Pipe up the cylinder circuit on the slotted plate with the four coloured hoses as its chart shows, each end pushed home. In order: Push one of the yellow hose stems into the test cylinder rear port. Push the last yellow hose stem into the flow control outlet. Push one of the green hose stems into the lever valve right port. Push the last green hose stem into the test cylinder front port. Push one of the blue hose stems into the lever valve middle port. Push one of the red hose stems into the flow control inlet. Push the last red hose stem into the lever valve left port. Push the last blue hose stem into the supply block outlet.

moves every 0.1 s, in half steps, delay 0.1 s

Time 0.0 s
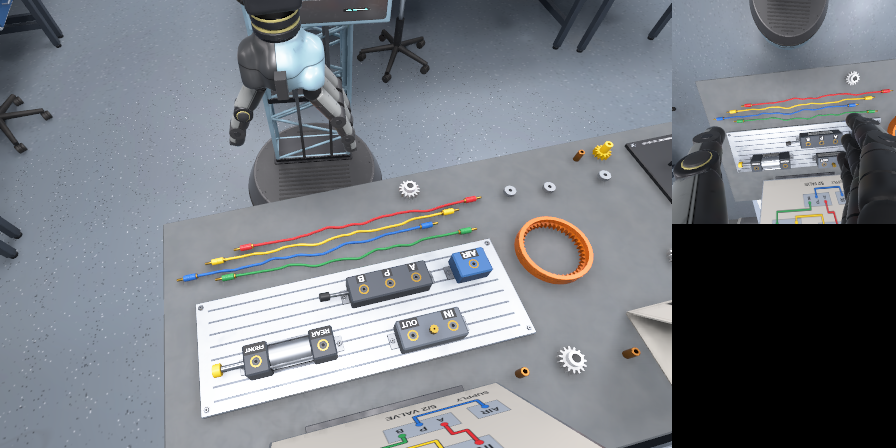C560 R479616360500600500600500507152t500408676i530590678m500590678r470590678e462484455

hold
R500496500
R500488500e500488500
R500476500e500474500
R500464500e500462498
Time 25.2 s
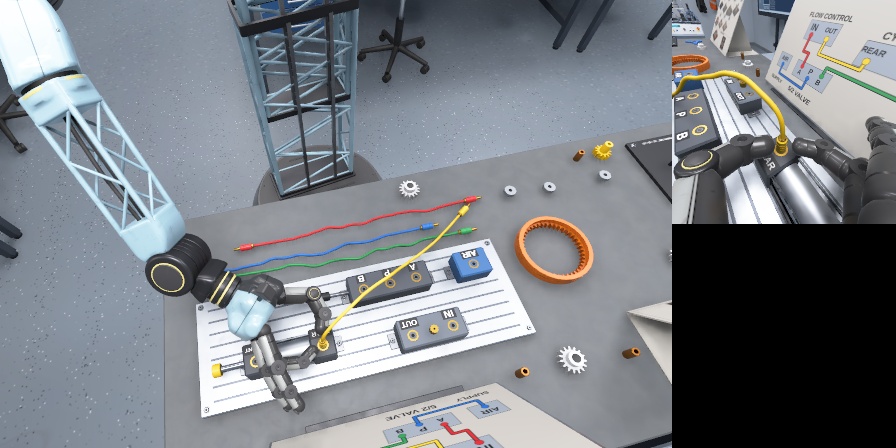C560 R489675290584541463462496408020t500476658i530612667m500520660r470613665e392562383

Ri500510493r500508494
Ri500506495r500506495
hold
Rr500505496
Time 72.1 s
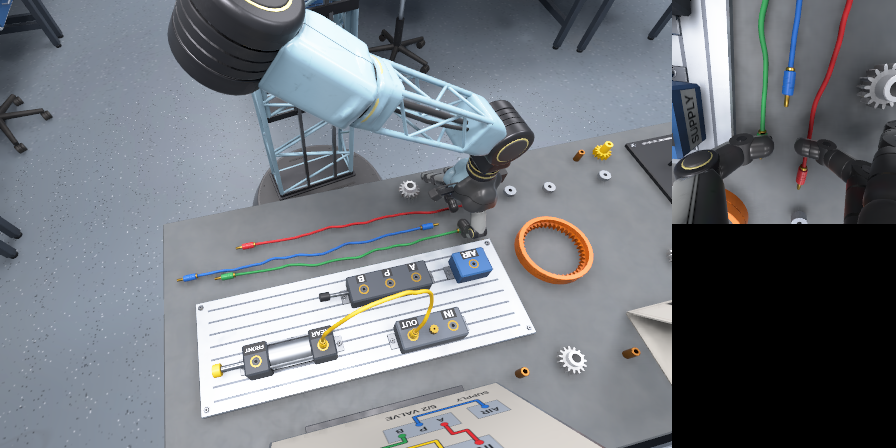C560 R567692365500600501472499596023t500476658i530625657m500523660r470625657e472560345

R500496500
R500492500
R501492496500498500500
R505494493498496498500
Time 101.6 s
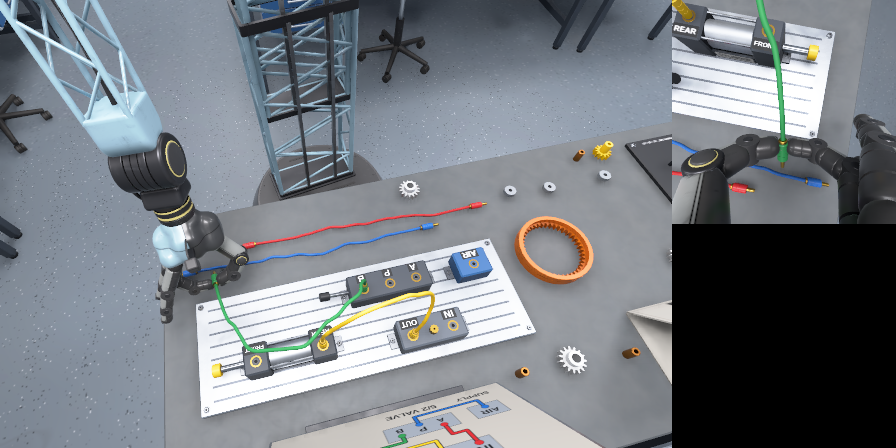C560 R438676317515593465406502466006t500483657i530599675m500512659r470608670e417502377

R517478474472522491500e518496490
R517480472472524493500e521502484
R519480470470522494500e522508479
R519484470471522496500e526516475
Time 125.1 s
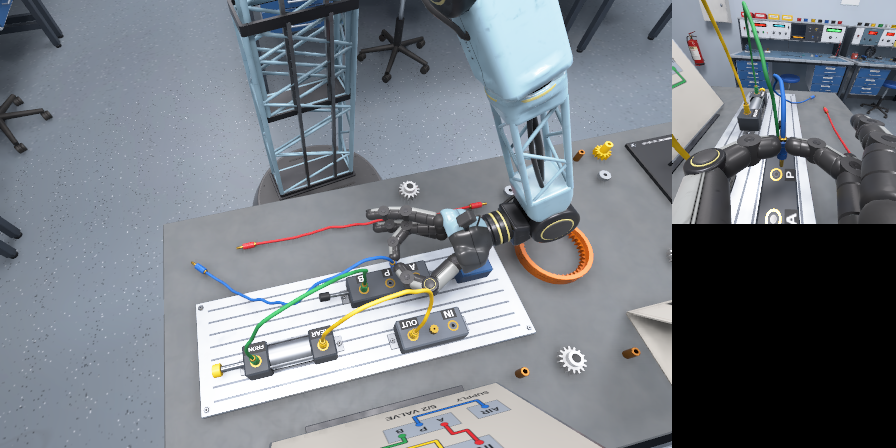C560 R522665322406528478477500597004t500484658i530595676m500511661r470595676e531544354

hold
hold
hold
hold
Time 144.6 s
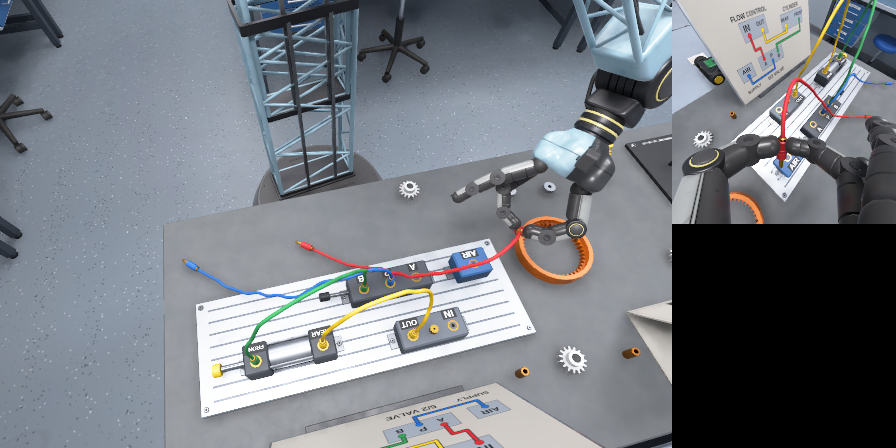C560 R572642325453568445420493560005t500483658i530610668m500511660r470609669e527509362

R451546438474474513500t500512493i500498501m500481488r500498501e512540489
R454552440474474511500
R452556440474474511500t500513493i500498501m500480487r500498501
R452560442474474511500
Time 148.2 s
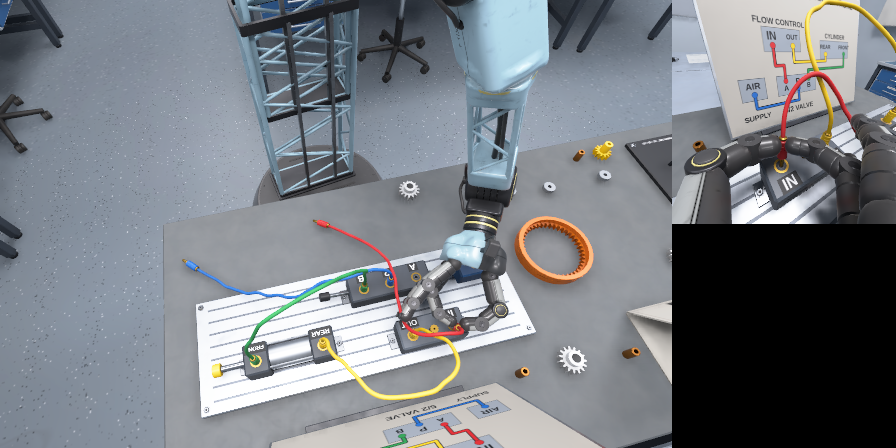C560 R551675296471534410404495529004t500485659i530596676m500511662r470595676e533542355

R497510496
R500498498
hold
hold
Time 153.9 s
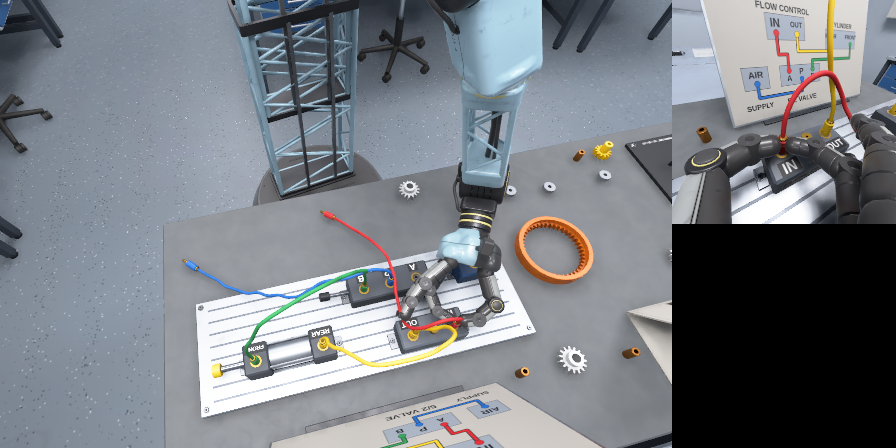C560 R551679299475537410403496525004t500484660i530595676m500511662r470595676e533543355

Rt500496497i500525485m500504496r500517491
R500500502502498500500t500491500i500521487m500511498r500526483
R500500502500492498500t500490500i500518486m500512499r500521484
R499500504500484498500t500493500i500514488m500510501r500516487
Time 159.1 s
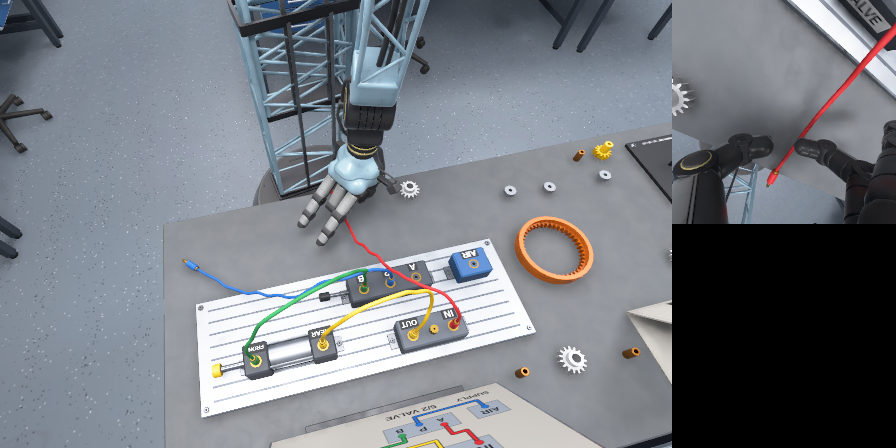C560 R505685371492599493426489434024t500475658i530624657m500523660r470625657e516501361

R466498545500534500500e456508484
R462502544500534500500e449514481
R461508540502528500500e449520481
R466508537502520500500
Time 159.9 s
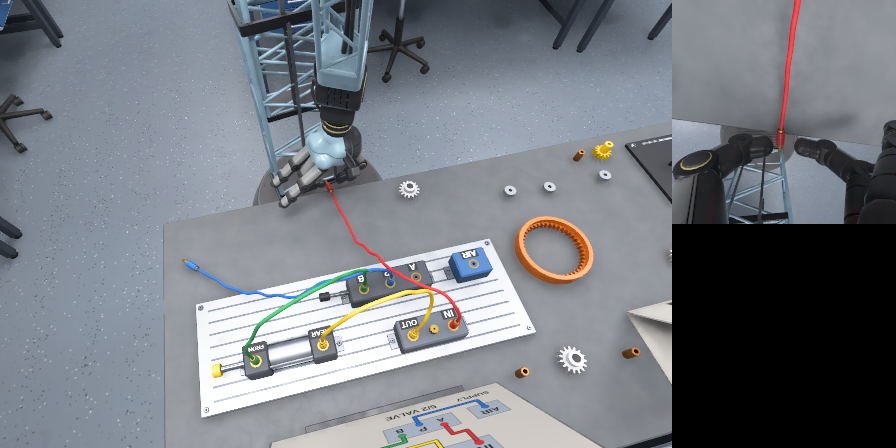C560 R493685386490599496408489463024t500475658i530624657m500523660r470625657e501505356

hold
R498502500
R498506500
R500510500
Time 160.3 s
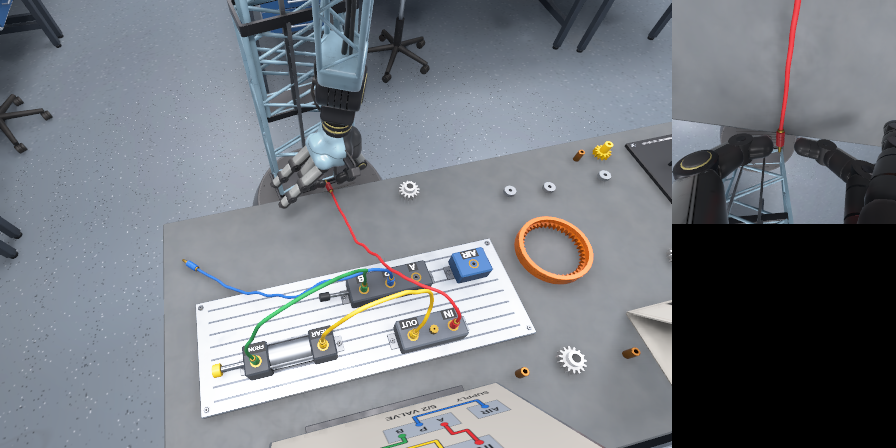C560 R493686385490599496408489463024t500475658i530624657m500523660r470625657e501505356

R500510498
R500510498
R500510500
R500512500
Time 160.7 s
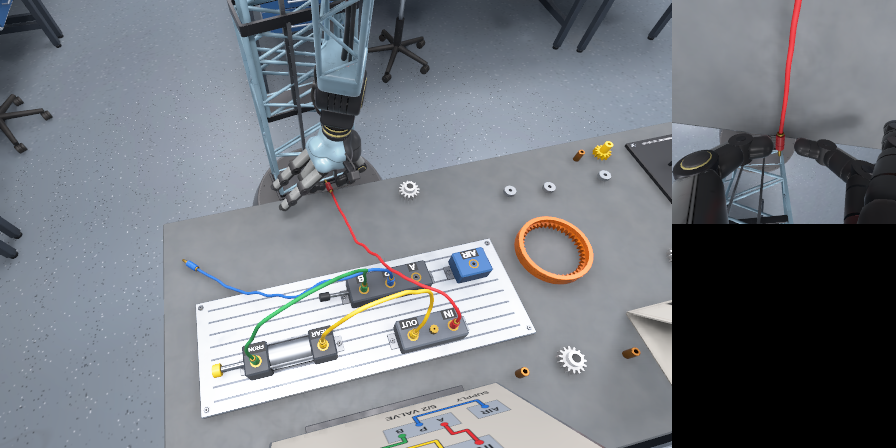C560 R493688385490599496408489463024t500475658i530624657m500523660r470625657e500509355

R500512500
R500512500
R500510500
R500510500
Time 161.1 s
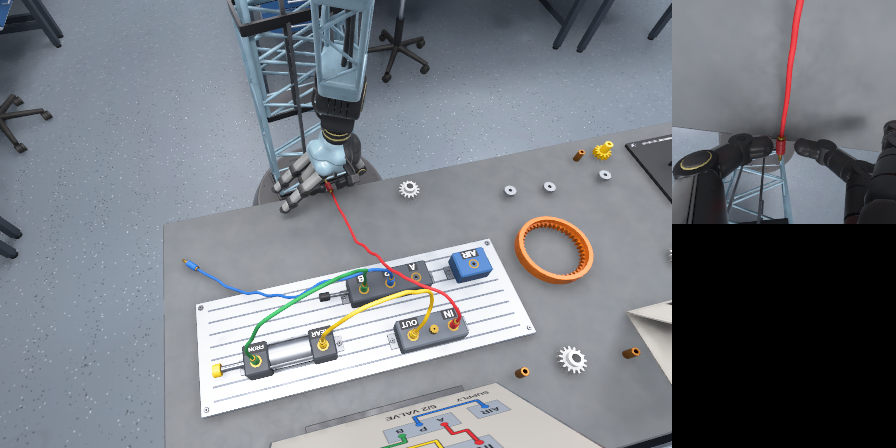C560 R493691385490599496408489463024t500475658i530624657m500523660r470625657e500511353

R500510500
R500512500
R498510502
R497510507
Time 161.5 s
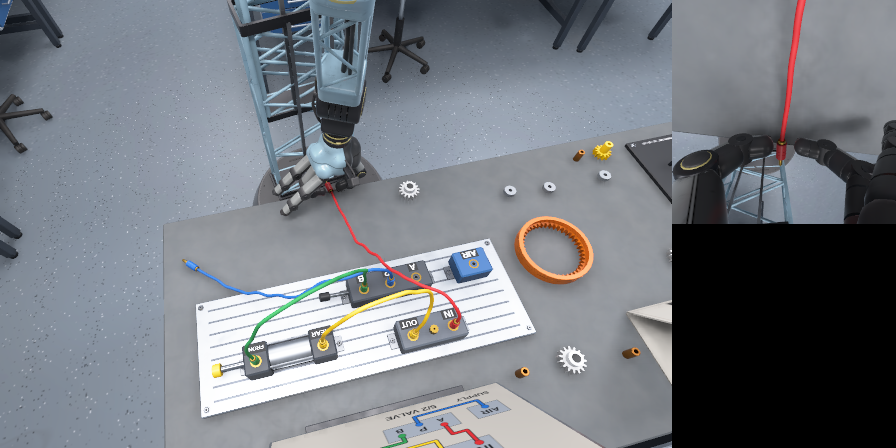C560 R493693385490599496408489463024t500475658i530624657m500523660r470625657e500513353

R497510507
R497510507
R497508505
R497508507
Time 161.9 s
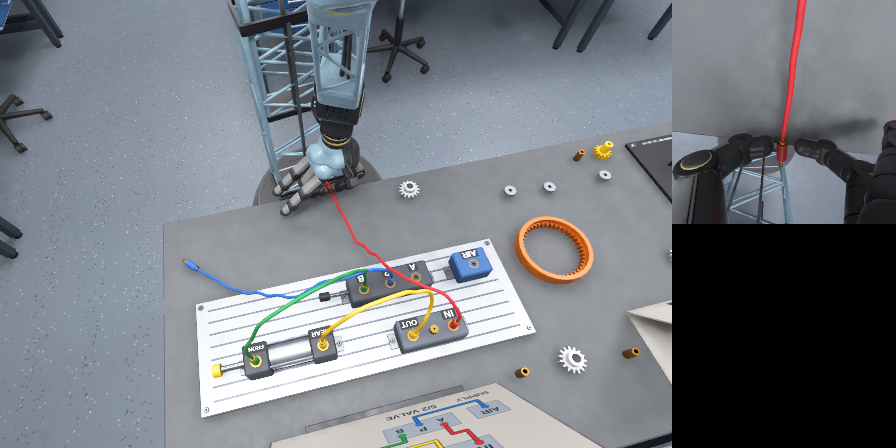C560 R492695386490599496408489463024t500476657i530624657m500523660r470625657e499517351

R500498500t500500501
Rt500499502
hold
hold
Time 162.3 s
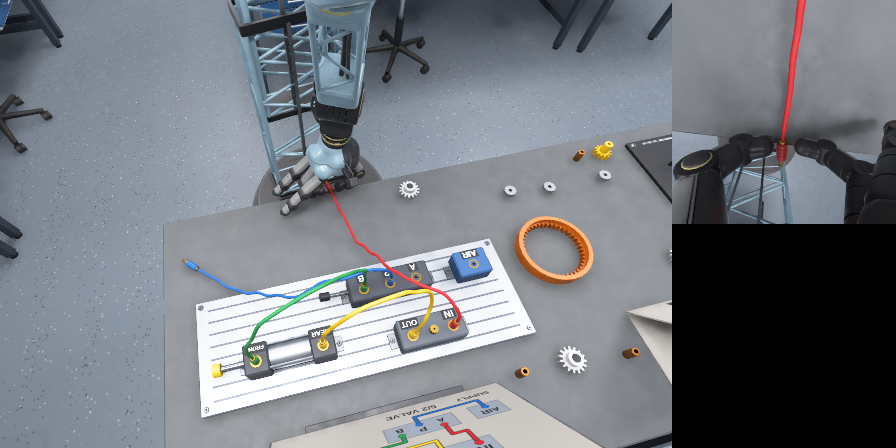C560 R492695386490599496408489463024t500475658i530624657m500523660r470625657e499516351

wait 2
Rt500503500m500497500
Rt500505500m500495500
Rm500495500
Rt500504500m500495500
Rt500503500m500495500
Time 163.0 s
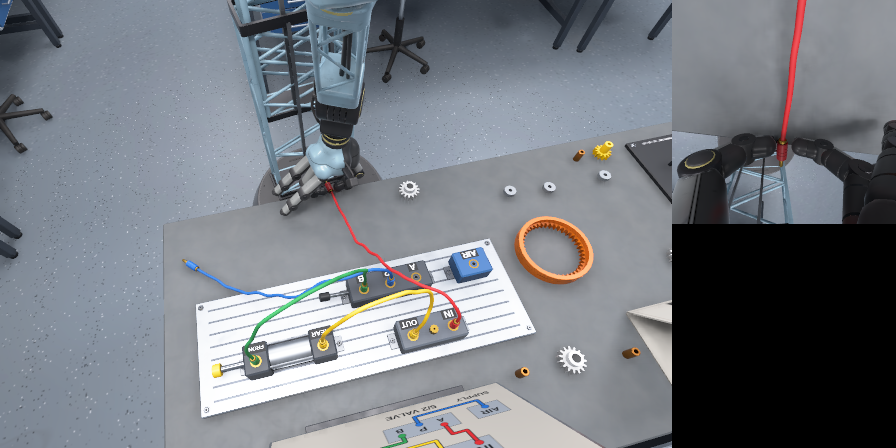C560 R492695386490599496408489463016t500479658i530624657m500519660r470625657e499516351

Rt500503500m500495500
Rt500503500m500495500
Rt500501500m500498500
Rt500505496i500498502m500491494r500498501
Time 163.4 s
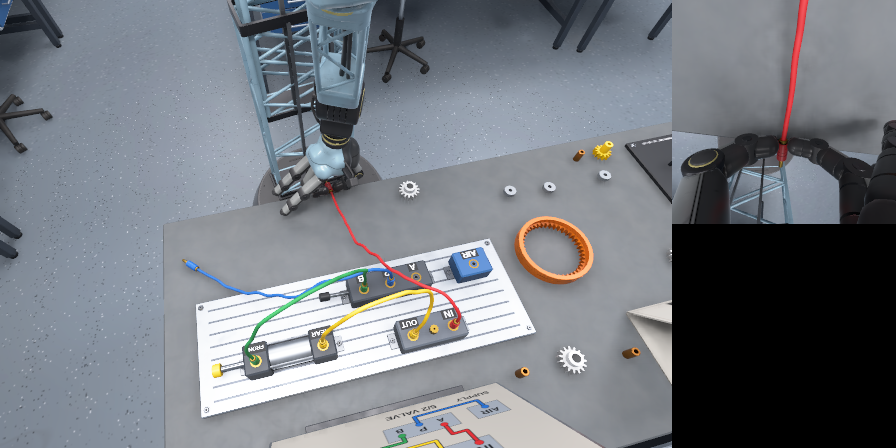C560 R492695386490599496408489463009t500482658i530624657m500514660r470625657e499516351

Rt500512492i500493506m500480487r500495504
Rt500518488i500493506m500472480r500493506
Ri500492506m500474482r500492506
Rt500518489i500492506m500472481r500492506
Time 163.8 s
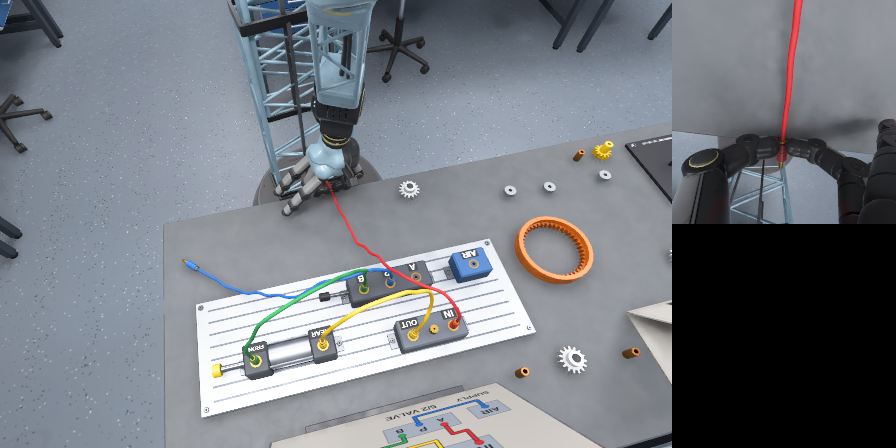C560 R492695386490599496408489463005t500483657i530618662m500511659r470619661e499516351

Rt500519489i500492506r500492506
Ri500492505m500472480r500492505
Ri500492505r500492505
Rt500518488i500492505r500492505
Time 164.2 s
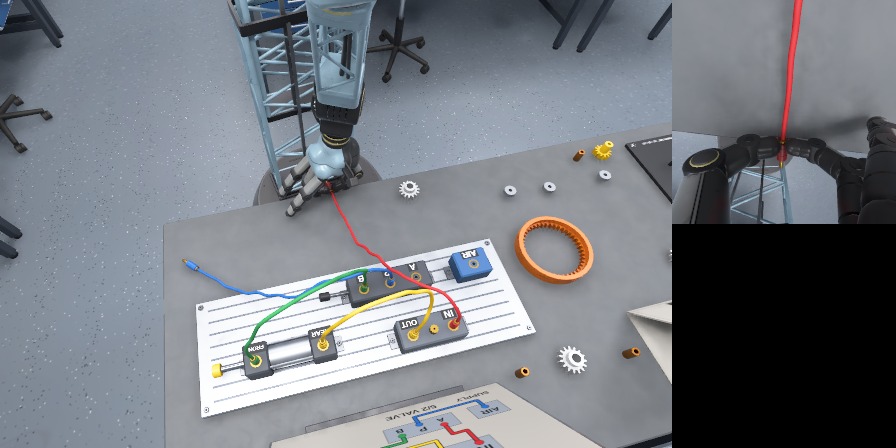C560 R492695386490599496408489463004t500484658i530610669m500511660r470611668e499516352

R501490496i500492504r500492505
R508464486500504498500i500494503r500492505
R517438474500510498500
R527420460497522496500i500495502r500496502
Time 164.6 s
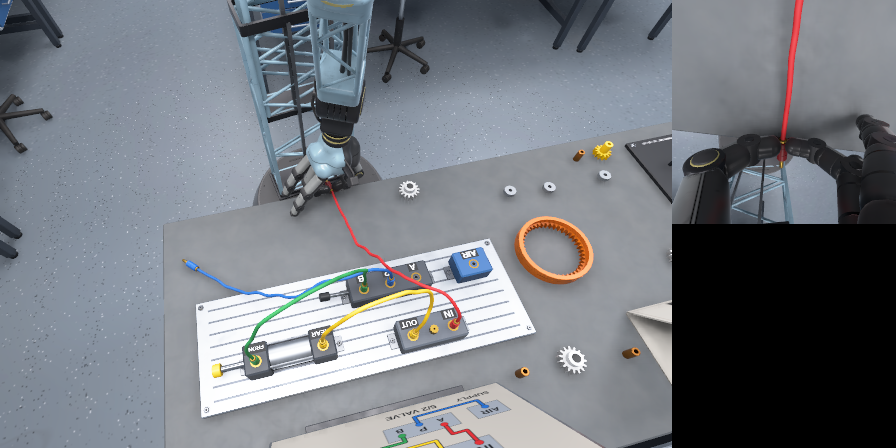C560 R493690384491599496407490465004t500484658i530600674m500511660r470600674e500507355

R537418448493530493500
R543430439484530493500
R546446434478528492500
R549460436474526493500
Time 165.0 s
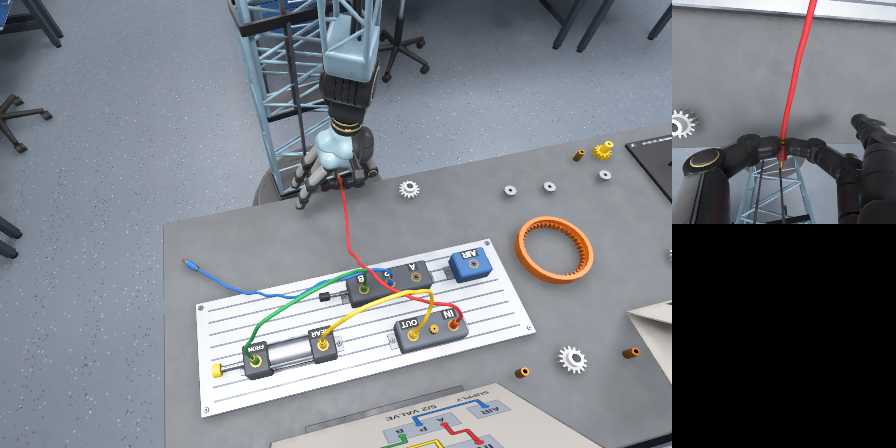C560 R501674373494599489401492485004t500484658i530595676m500511660r470597676e499490364

R545470440473524495500
R544478445469522496500
R543484449467520496500
R539488452465520499500e537522493
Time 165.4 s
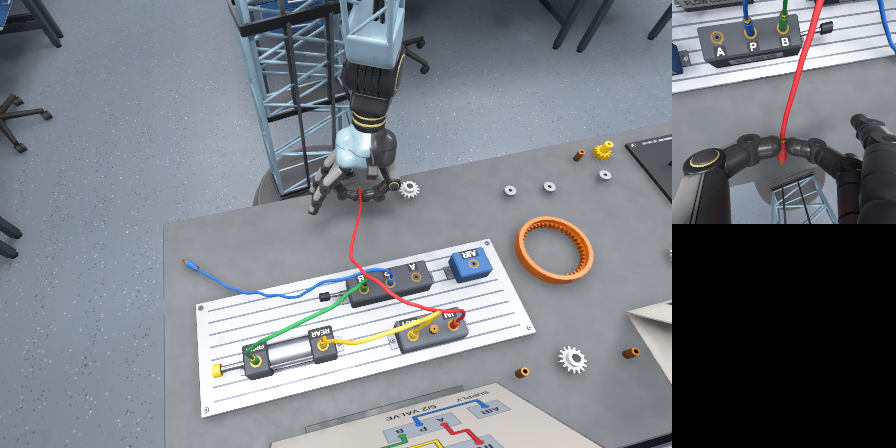C560 R510668361494596473400494503004t500484658i530595676m500511660r470597676e500488365

R538490456464518501500e555530491
R539492458464516503500e562540492
R535496461464516505500e568546491
R531498461463516507500e574554492
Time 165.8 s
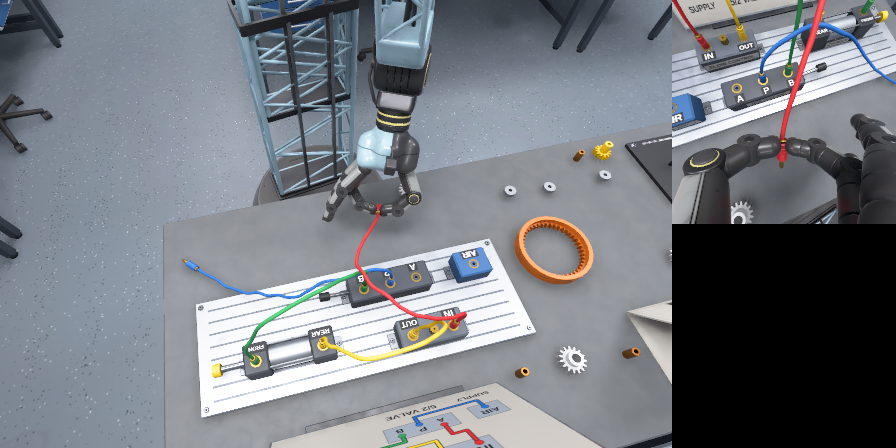C560 R519665349487585449402497519004t500484658i530595676m500511660r470597676e513495364

R532500463463516507500e578560495
R532502465463514509500
R530502464463514511500
R528504464463514511500
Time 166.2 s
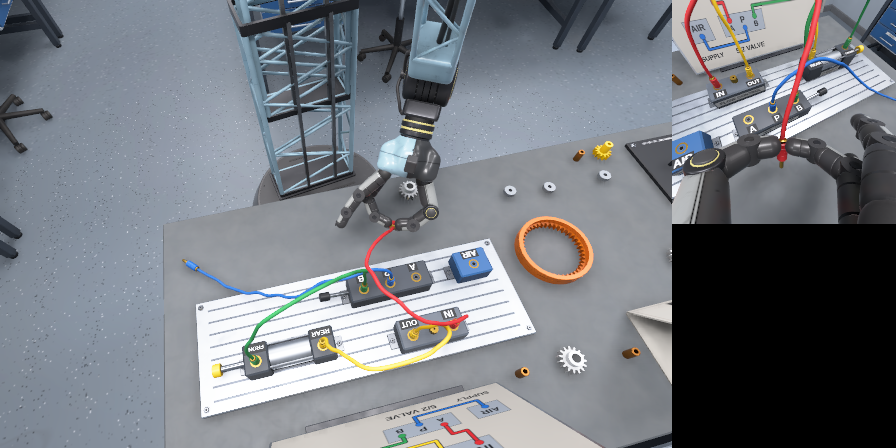C560 R525665342478571433404498530004t500484658i530595676m500511660r470597676e525504363

R524506467463514511500
R522508467464512513500
R522508465464512515500
R524508465464512515500
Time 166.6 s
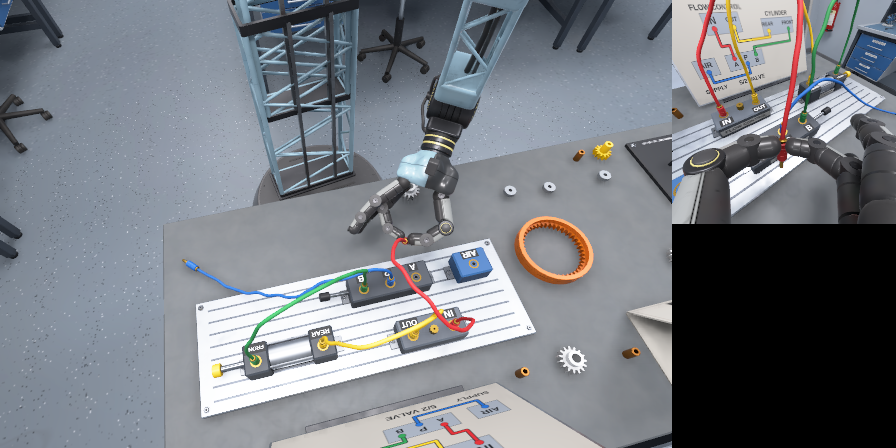C560 R530665334466549420408499539004t500484658i530595676m500511660r470597676e540518364

R523508463466512515500
R521508461472510514500
R516506466480506510500
R509502482
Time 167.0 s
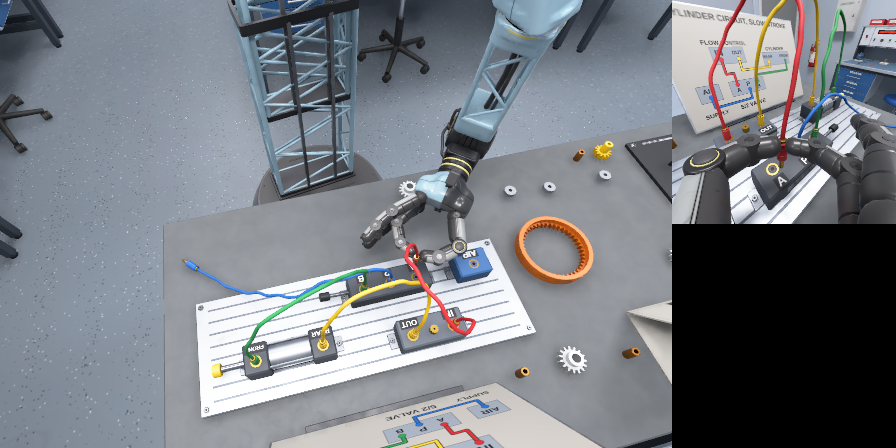C560 R534666326454526415412500547004t500484658i530595676m500511660r470597676e552534367

hold
hold
hold
hold
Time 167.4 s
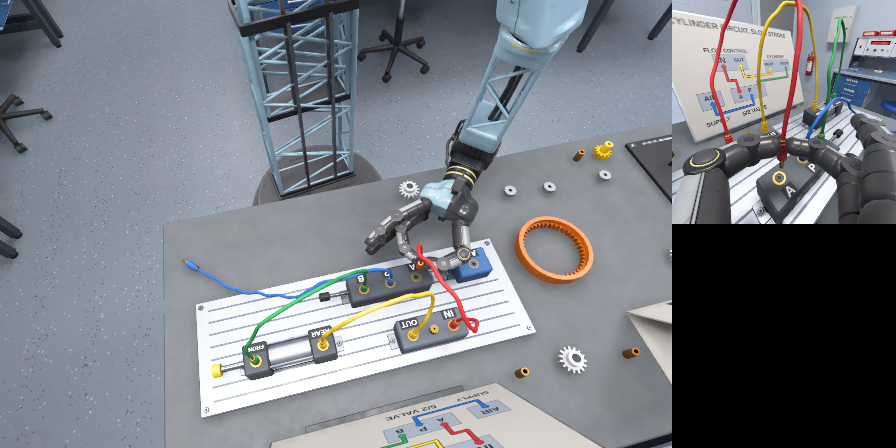C560 R535666323453522414412500548004t500484658i530595676m500511660r470597676e554537368

hold
hold
hold
hold
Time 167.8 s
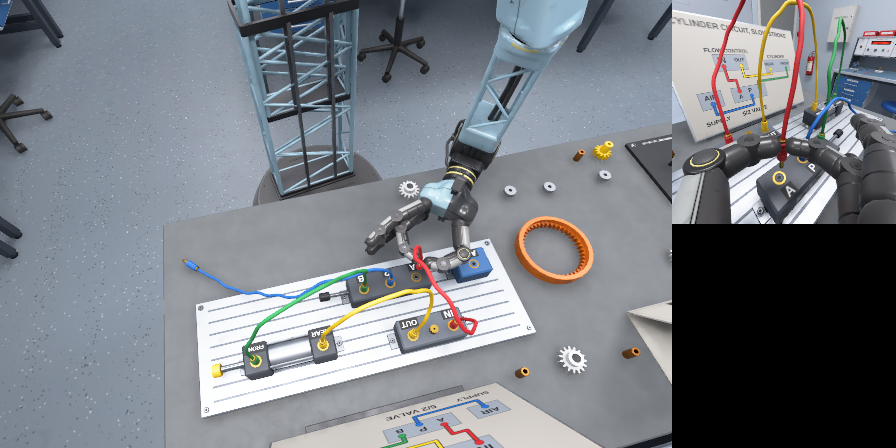C560 R535666323453522414412500548004t500484658i530595676m500511660r470597676e554537368

Rm500471478r500499500
hold
hold
R500504500r500499500
R500510500
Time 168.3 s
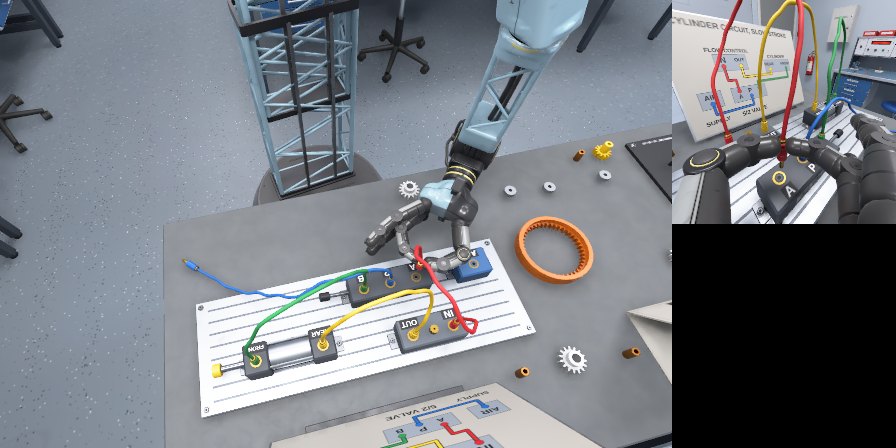C560 R535666323453522414412500548004t500484658i530595676m500511660r470595676e554538368

R500512500
R502510500
R502510502
R500512502
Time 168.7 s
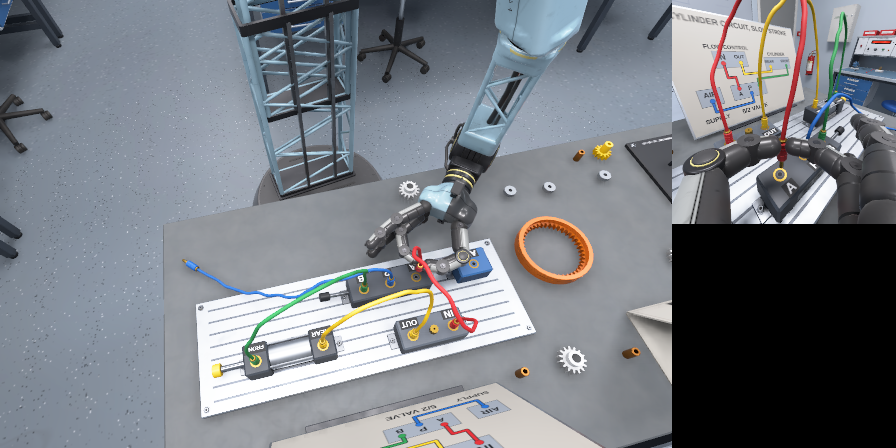C560 R536668323453521414412500548004t500484658i530595676m500511660r470595676e554539368

R500512500
R500512500
R502510500
R502510500
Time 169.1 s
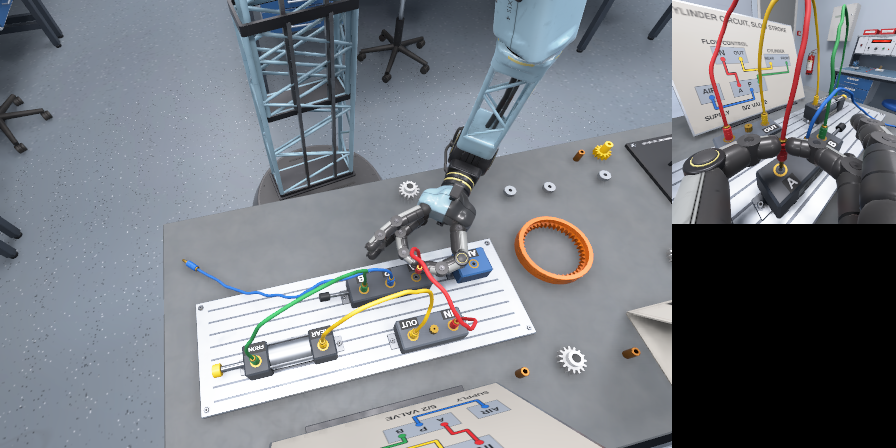C560 R536671323453522414412500548004t500484658i530595676m500511660r470595676e554542367

R500510500
R498510498
R497508494
R497508494
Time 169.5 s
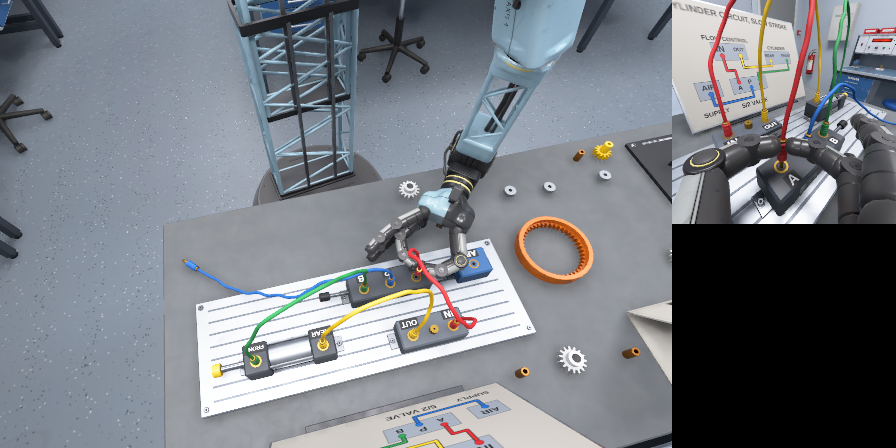C560 R536673323453521414412500548004t500484658i530595676m500511660r470595676e555544367

R497508494
R497508496
R497506496
R500500500
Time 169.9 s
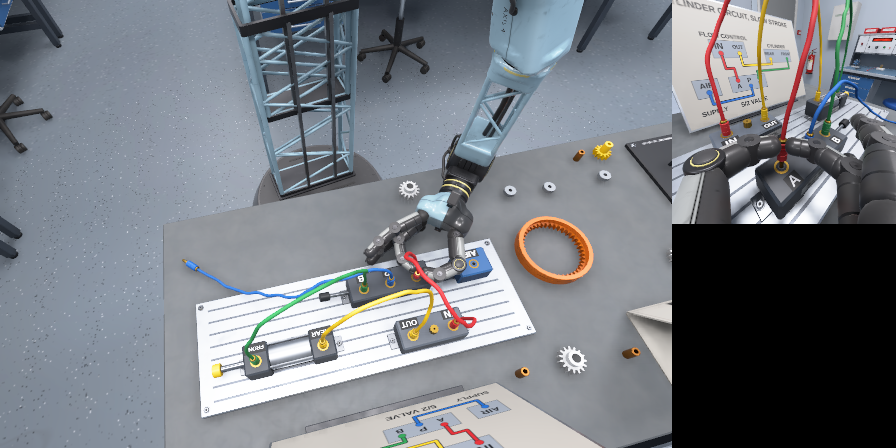C560 R535675322453521414412500548004t500484658i530595676m500511660r470595676e554546367

hold
hold
R500500500
hold
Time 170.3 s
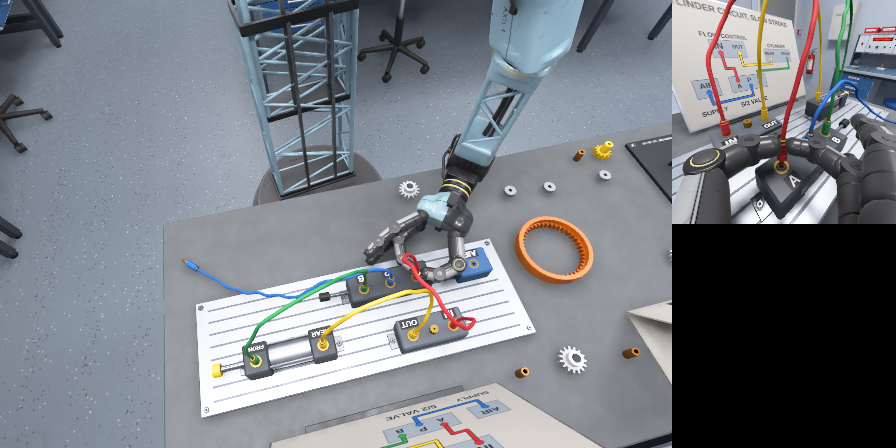C560 R535675322453522414412500548004t500484658i530595676m500511660r470595676e554546367

hold
hold
hold
R500504498
R500508498
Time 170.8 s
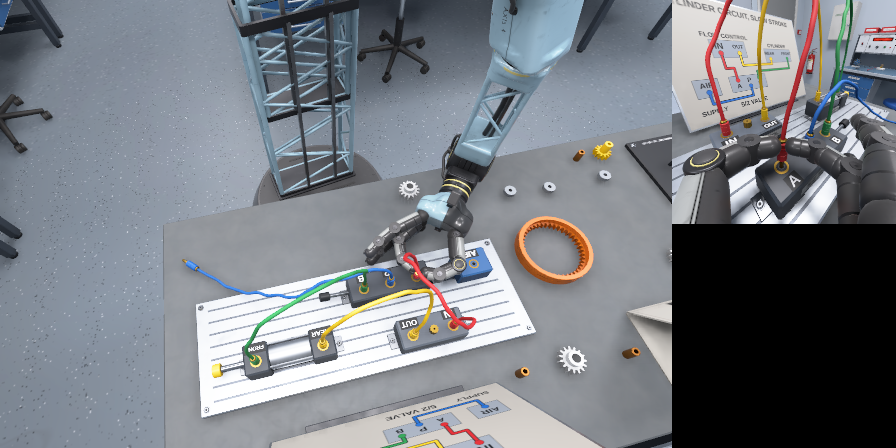C560 R535675322453522414412500548004t500484658i530595676m500511660r470595676e554546367

R501510504
R504508509498500502500
R507506513
R509506513
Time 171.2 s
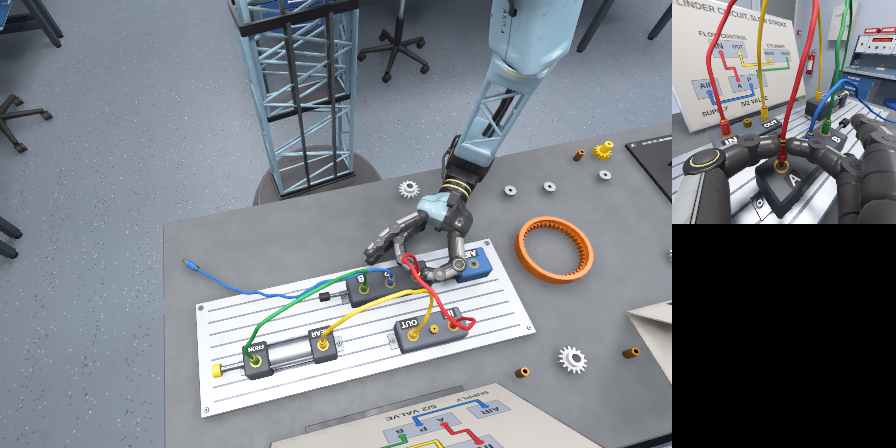C560 R536675323453520414412500548004t500484658i530595676m500511660r470595676e555547367

R508506511
hold
hold
hold
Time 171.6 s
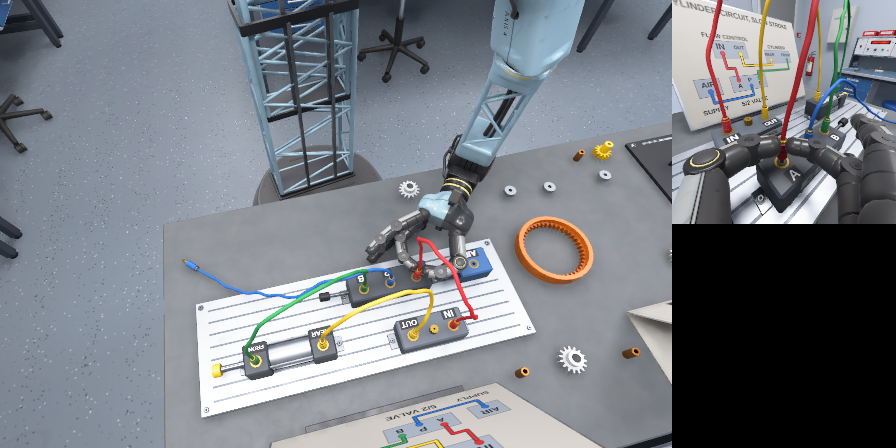C560 R536675323453520414412500548004t500484658i530595676m500512660r470595676e556548368

R503504506
R503508506
R503512507
R503514507
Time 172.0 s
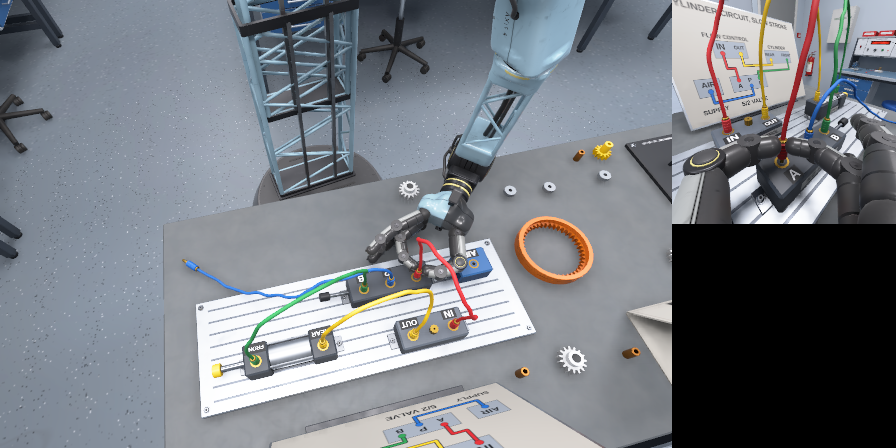C560 R536676324453520414412500548004t500484658i530595676m500512660r470595676e556549368

R505512507
R505514505
R505514507
R503514507
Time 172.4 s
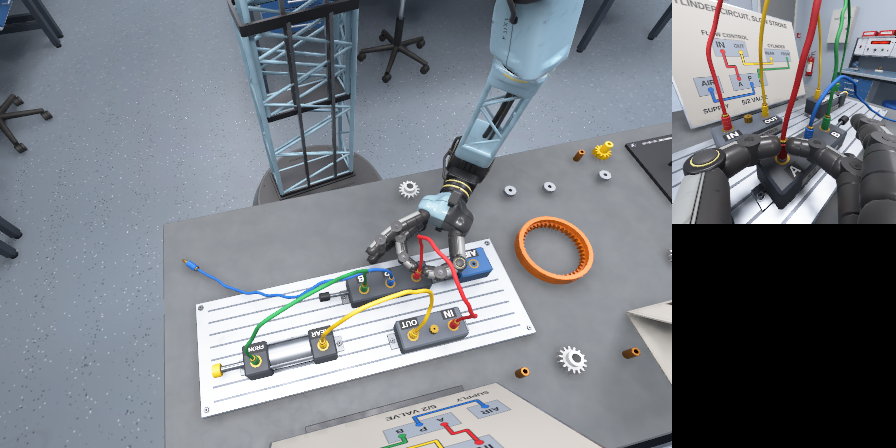C560 R537677324453519414412500548004t500484658i530595676m500512660r470595676e556549368

R503516506
hold
R503514507
R503512507
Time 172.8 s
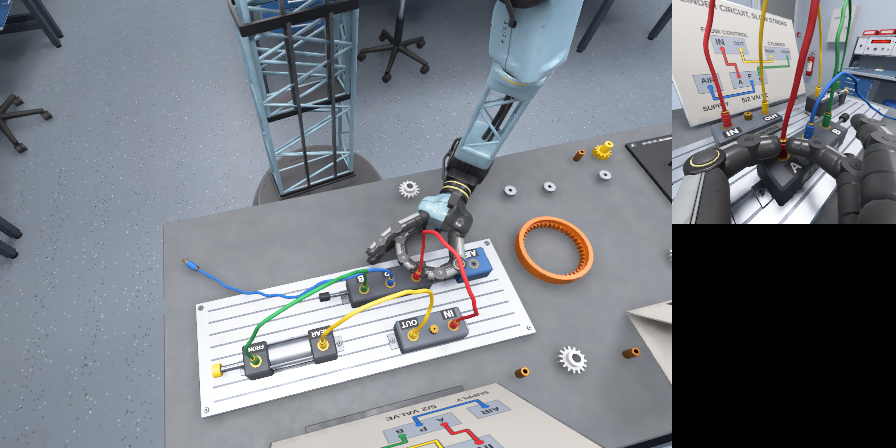C560 R537678324453520414412500548004t500484658i530595676m500512661r470595676e556551368

R504516509
R506518509
hold
R503518507
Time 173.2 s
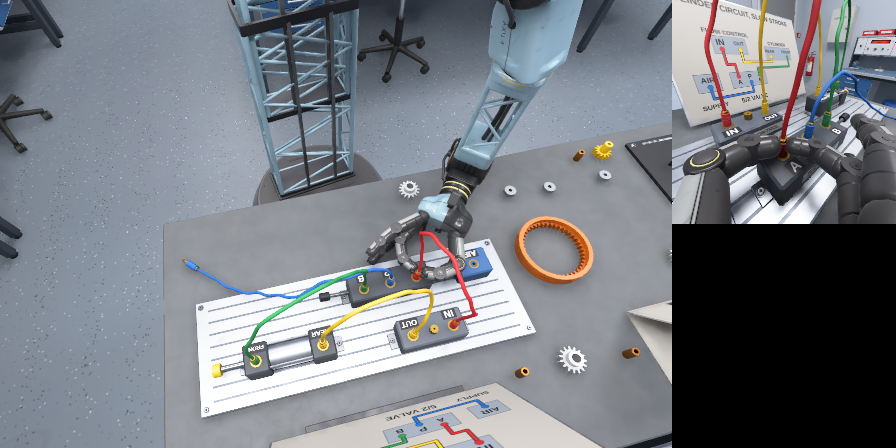C560 R537678324453519414412500548004t500484658i530595676m500512661r470595676e556551368

R503518507
hold
hold
R502504502
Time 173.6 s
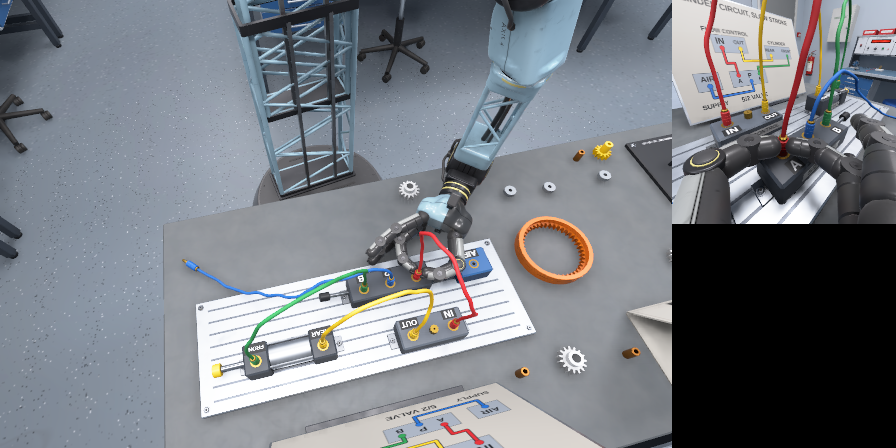C560 R537679324453520414412500548004t500484658i530595676m500512661r470595676e556552368

R503504504
R501502504
R500500502
hold
hold
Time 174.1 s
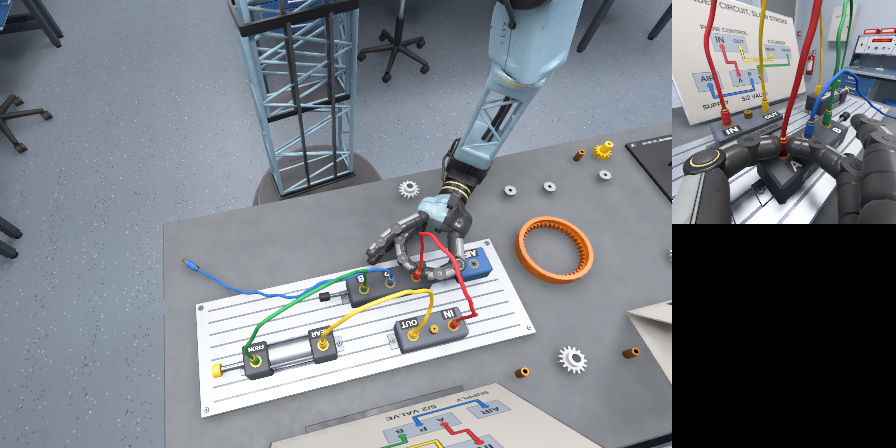C560 R537679324453520414412500548004t500484658i530595676m500512661r470595676e556551368

hold
R500498502
R500496502
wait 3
R500498502500502500500t500510494m500484490
R500500502t500499500m500499500
Rm500501500
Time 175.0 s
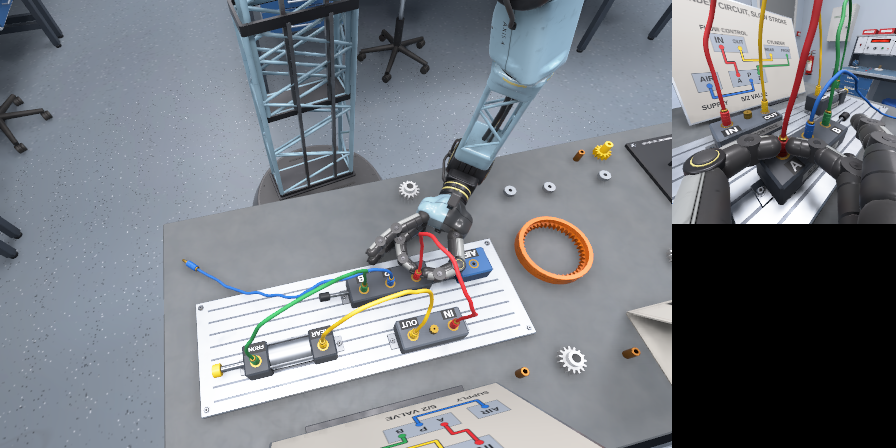C560 R537679324452520414413500549005t500484658i530595676m500512661r470595676e556551368

Rt500499500
Rt500499500m500501500
Rt500499500m500501500
R504498509t500495500i500502499m500505500r500502499
R510494520t500490500i500515492m500510499r500515492
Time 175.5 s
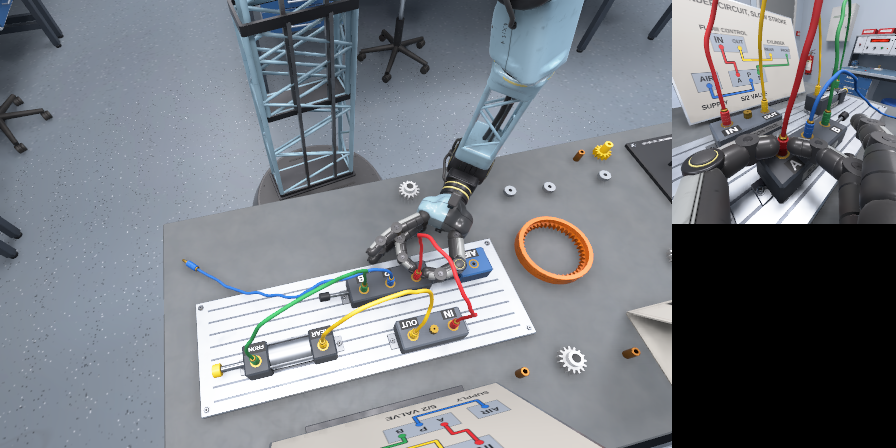C560 R537679324452520415413500549009t500482658i530595676m500514661r470595676e556551368

R515488526t500492500i500520489r500517491
R515482526t500496500i500520488m500505499r500516490
R510474520i500515489r500515490
R507470515i500510492r500513491
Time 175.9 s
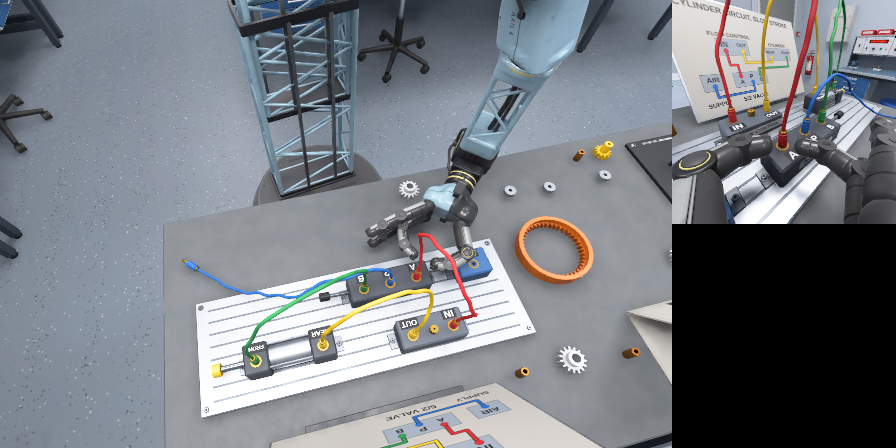C560 R540676330452520414413500549025t500475658i530616664m500523660r470612667e558549370

R503480507t500501500r500510492
Ri500504497
Rr500503497
Rr500504496
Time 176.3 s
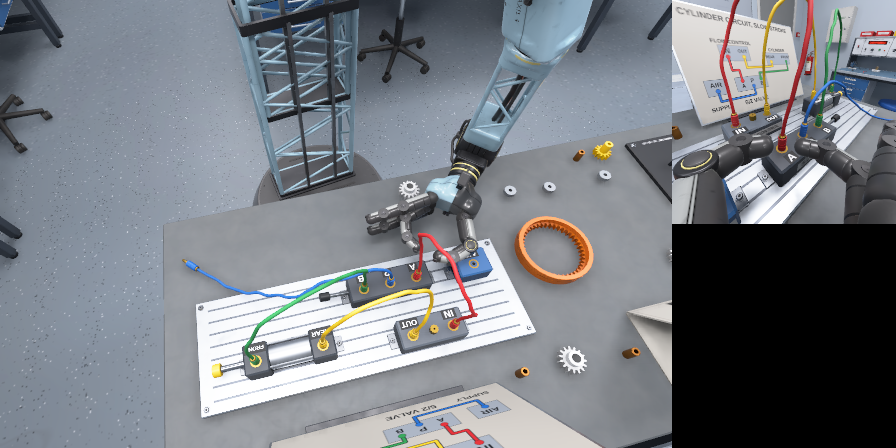C560 R540672331452520415413500549024t500475658i530624658m500523660r470621660e559545370

R496498501500498500500
R478496504507494497500i500502498r500505496
R459494508515490493500
R443492513522486490500r500503497
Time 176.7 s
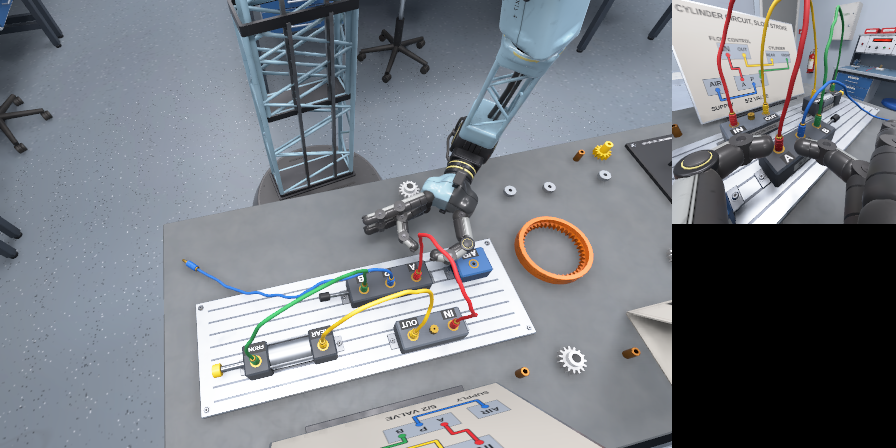C560 R536672332456526414411499545024t500475658i530623659m500523660r470624657e556541368

R441490513528484488500
R443490513530482488500i500503497
R445492511533482490500
R443492511533480492500
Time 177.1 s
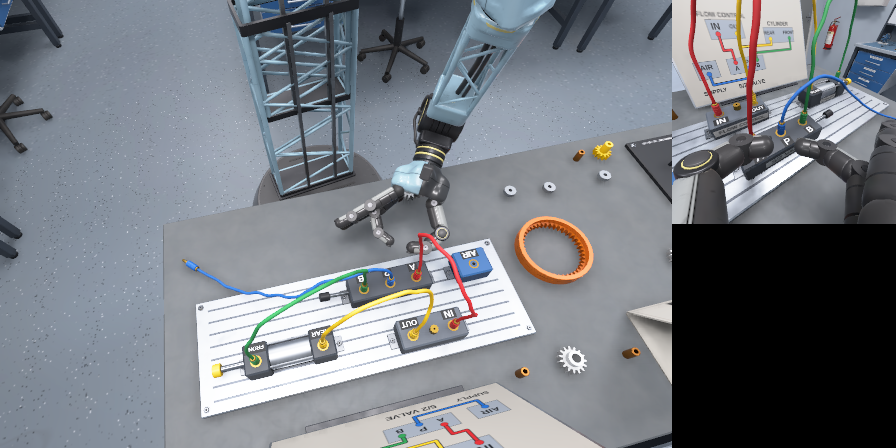C560 R524670335470547417406499533024t500475658i530623659m500523660r470625657e542526363

R443492511533480492500
R441492511531480494500
R441494509532480496500
R439494510532478496500
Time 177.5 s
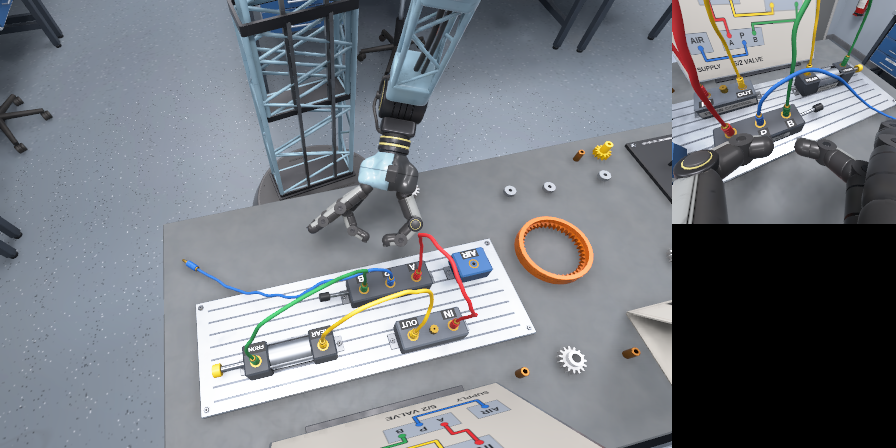C560 R513669338485566426402497518024t500475658i530622659m500523660r470625656e525512360

R439494510532478496500
R434494509532478498500
R434496507533476500500
R432498505531476502500
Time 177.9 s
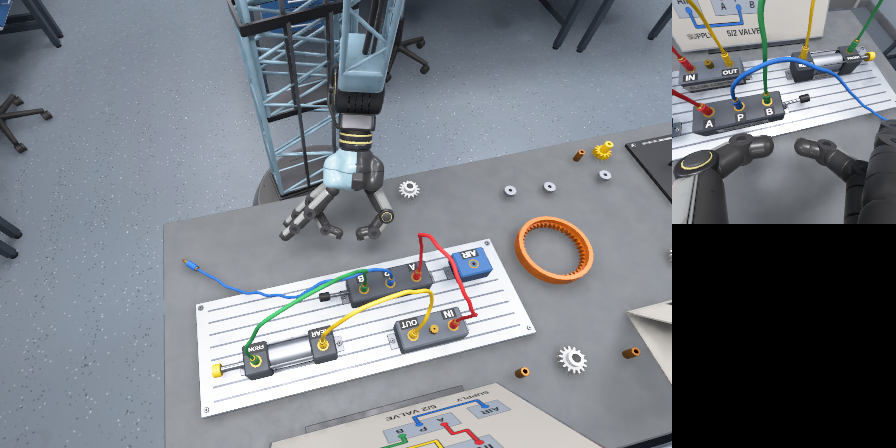C560 R499669340497581442400496501024t500475658i530622659m500523660r470625656e504499360

R431500503531476504500
R429502502529474504500
R427502500529474504500
R424506496528474507500
